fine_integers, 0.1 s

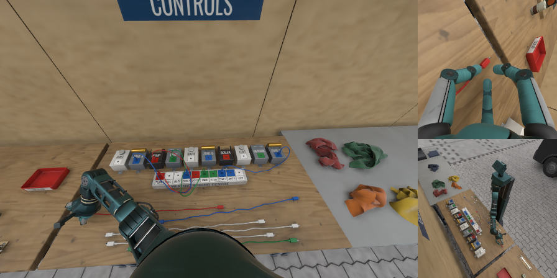R 402 518 51, 12 69 -71, 92 19 35, 26, tips 0 -22 153, 19 11 152, -18 11 152. Base. Camera 110 -13 722, 69 -11 -72, -16 -99 0
40166,51801,5147,-15192,-21571,-9876,2632,0,-2160,15267,1860,1074,15213,-1845,1066,15235,0,0,0

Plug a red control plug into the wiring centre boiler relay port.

40287,53821,3733,-15146,-21602,-9888,2673,0,-2109,15204,1902,1063,15225,-1907,1024,15247,10,0,0
